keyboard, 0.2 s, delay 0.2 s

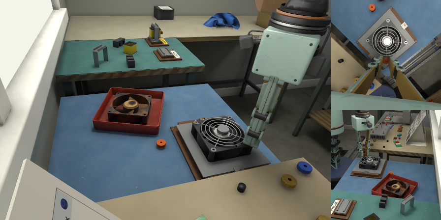R 228 322 389, 0 100 1, 55 -1 84, 24. Camera 413, 3 57 82, 100 -6 0

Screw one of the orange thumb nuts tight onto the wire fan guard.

> e18 x5
